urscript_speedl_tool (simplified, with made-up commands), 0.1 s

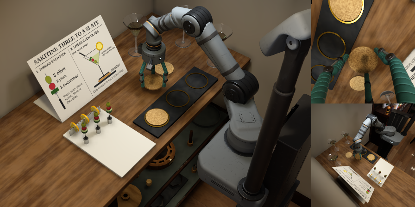R 4 1304 1377, 0 100 0, -85 0 -52, 94. Camera 1369, 1 73 69, 100 -1 0

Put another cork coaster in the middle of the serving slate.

speedl(in_tool([0.191, -0.112, 0.010, 0.03, -0.02, -0.02]), a=5)
rq_move(76)
